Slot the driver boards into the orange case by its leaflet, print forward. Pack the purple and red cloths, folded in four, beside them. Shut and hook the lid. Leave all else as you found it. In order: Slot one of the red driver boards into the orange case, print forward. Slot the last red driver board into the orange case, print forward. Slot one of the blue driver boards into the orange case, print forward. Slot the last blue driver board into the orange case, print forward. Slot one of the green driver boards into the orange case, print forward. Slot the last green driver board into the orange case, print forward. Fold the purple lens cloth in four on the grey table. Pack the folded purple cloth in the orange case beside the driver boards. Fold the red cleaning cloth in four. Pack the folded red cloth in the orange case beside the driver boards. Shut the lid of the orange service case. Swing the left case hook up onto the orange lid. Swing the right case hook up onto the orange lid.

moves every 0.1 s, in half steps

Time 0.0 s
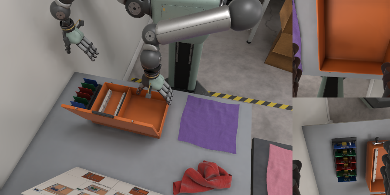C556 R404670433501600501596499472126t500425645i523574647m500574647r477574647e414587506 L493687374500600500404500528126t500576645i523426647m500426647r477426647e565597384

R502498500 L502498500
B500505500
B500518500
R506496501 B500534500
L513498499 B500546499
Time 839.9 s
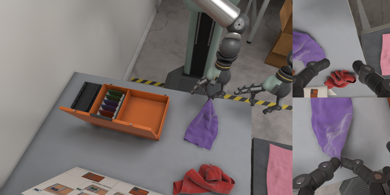C556 R555689373483595474413497548000t500489644i523577645m500507645r477577645e519590441 L601685353472593476574505433036t500528645i523398629m500474647r477397629e678612417

Le499538494
Le497540493
Le497540493
Le497542495
Le495540495
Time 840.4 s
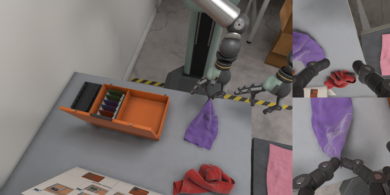C556 R555689373483595474413497549000t500489644i523577645m500507645r477577645e519590441 L601685353472593476574505433036t500528645i523398629m500474647r477397629e678621416

Le491550494
L499500506498500501500e493552494
Re499510496 L500502510
L506512518498502501500e517520514
R497498503502500500500e497516493 L507514524493502504500e530494521
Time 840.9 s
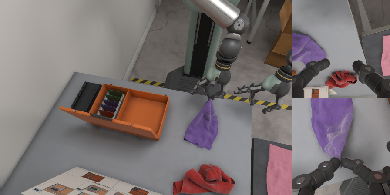C556 R555689373483595475413497548000t500489644i523577645m500507645r477577645e518591440 L602687355470592474573505432036t500528645i523398629m500474647r477397629e679628417

Re497514493 L508522537490502506500e540502532
R497498503502500499500 L508528545488504507500
L509536551486506509500
R500498502502500499500 L509536551486506509500
R500498502505500497500 L505534550486504509500
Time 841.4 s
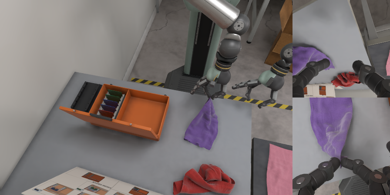C556 R555689374484596477412497548000t500489644i523577645m500507645r477577645e517593439 L604696367463586465571501429036t500528645i523398629m500474647r477397629e692630429

R498498501505500497500 L500528545483502510500
L494526542486494509500
R499496504502500499500 L490522541488486507500
R499498504505500497500 L482520541488480507500
R498498501505500497500 L474520541488478507500
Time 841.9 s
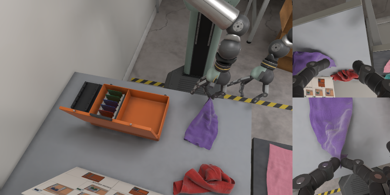C556 R555689374486597481412497548000t500489644i523577645m500507645r477577645e517594439 L601703378462578450578498438036t500528645i523398629m500474647r477397629e699633438

R498498501504500499500 L468518540490478508500
R498498501502500499500 L464514539490480508500
R498498501502500499500 L460514538488480507500
R498498501505500497500 L457512535488480507500
L453510532490478508500
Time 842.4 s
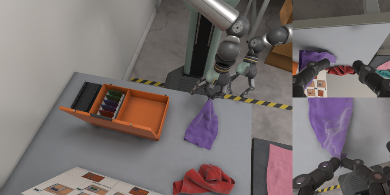C556 R555688373488598485412496548000t500489644i523577645m500507645r477577645e518595439 L591707387468570436589499454036t500528645i523398629m500474647r477397629e693641433

R498498501502500499500 L452508530490478508500
R498498501502500499500 L460506523490484506500e454554477
R499498504502500499500 L471504518493490503500e459562490
L482498508498492501500e461568499
R500496502 L474492506498494501500e452588511
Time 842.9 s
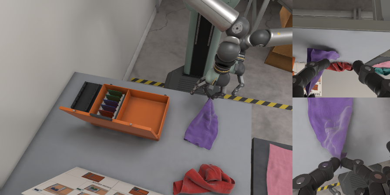C556 R555688373488598486412496548000t500489644i523577645m500507645r477577645e518595439 L583708390473564428594500465036t500528645i523398629m500474647r477397629e682657427

R498498501500500498500 L465490508496496501500e442622536
R497498503502500499500 L478498507496492501500e437640568
L489504504498484501500e428648598
R500496502502500499500 L480504506498478500500e417628600
L461504509498474500500e411586564
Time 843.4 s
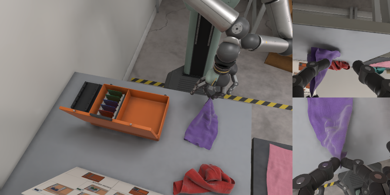C556 R555688373490599488412496548000t500489644i523577645m500507645r477577645e519595439 L576709392482563425597501477036t500528645i523398629m500474647r477397629e663693446

R498498501502500499500 L447500508498472500500e412544515
R498498501505500497500 L441498507496474499500
L448498504496478499500
R499498504502500499500 L454496504498482500500
R499498504 L462496504498486500500
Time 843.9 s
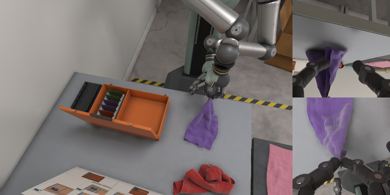C556 R555688373491599492412496548000t500489644i523577645m500507645r477577645e519596438 L563709392499562421600500498036t500528645i523398629m500474647r477397629e641701447

L471498501498490501500
L481500502500494502500
R500498502502500499500 L487498501500496500500
hold
R499498504500500500500
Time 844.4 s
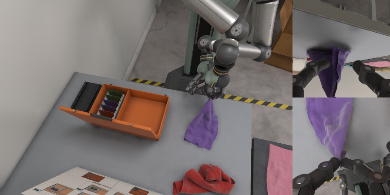C556 R555688373492599493412496548000t500489644i523577645m500507645r477577645e520596438 L559709392502561421600500503036t500528645i523398629m500474647r477397629e634701446

R497498503
hold
hold
R500498502 L499500498500498500500t500499500m500502500
L496500491t500497499m500504499r500501501
L493500484500494500500t500493498i500504503m500510497r500504504
